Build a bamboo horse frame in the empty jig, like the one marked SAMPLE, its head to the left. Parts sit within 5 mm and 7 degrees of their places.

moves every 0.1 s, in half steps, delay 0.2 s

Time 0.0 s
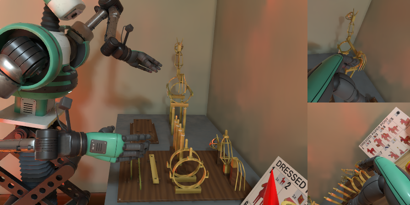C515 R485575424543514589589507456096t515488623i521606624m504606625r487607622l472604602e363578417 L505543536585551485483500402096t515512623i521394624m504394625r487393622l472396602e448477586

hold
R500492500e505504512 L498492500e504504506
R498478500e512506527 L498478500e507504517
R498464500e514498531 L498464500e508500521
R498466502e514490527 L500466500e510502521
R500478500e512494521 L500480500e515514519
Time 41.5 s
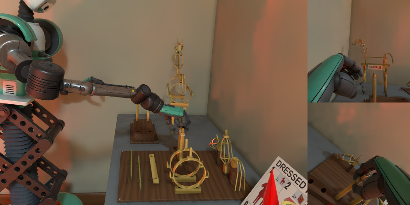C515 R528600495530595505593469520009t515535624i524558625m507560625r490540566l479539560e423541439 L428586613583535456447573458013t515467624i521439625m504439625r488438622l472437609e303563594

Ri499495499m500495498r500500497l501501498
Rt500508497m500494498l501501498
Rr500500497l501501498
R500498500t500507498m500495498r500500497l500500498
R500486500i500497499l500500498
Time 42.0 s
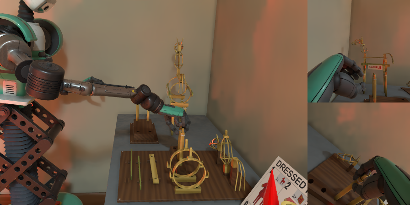C515 R528600495530595505593469520006t516537623i523556625m506560625r490540561l479540556e423541439 L428586613583535456447573458013t515467624i521439625m504439625r488438622l472437609e303563594

R500474500r500501497l500500498
R500464502l500501498e503480492
R500462502
R500462500
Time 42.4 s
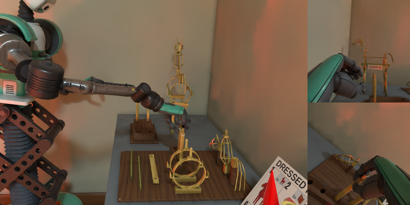C515 R528598495530595505593469520006t516536624i524556625m506559625r490540558l479540553e423541438 L428586613583535456447573458013t515467624i521439625m504439625r488438622l472437609e303563594

R500468500t499509497m500495498r500501499l500501499
R500480502
R500492500i499496498r500502499
hold
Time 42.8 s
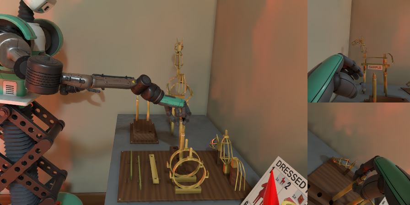C515 R528590495530595505593469520006t516537624i524556625m506559625r490541557l478542552e423537437 L428586613583535456447573458013t515467624i521439625m504439625r488438622l472437609e303563594

Ri499497499m500494498
Rt500510497l501499501
hold
Rm500495498
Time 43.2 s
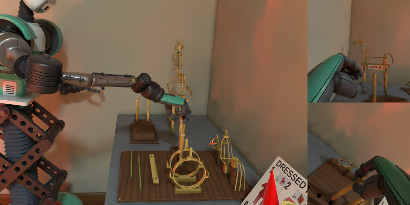C515 R528589495530595505593469520005t515537624i524555625m506559625r490543556l478542551e423537437 L428586613583535456447573458013t515467624i521439625m504439625r488438622l472437609e303563594

Rt500509497l501499501
Ri499496499
hold
hold
hold
